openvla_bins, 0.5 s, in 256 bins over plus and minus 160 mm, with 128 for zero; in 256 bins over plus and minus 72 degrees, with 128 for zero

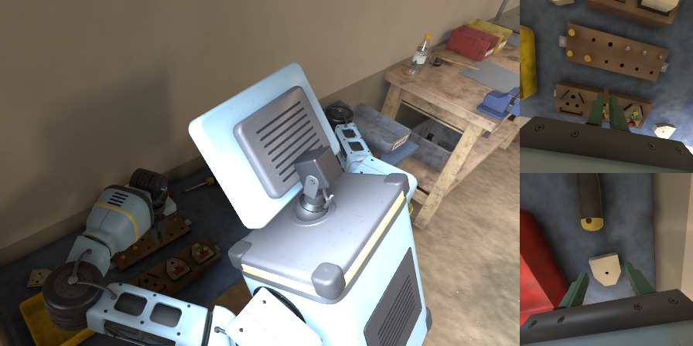R -57 -52 1417, -7 73 68, -66 -55 51, 64. L -287 180 1036, -8 73 68, 74 -41 53, 12. Base. Camera 973, 7 -73 -68

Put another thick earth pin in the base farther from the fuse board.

128 128 128 128 128 128 149 156 151 116 128 128 128 1 128 128 128
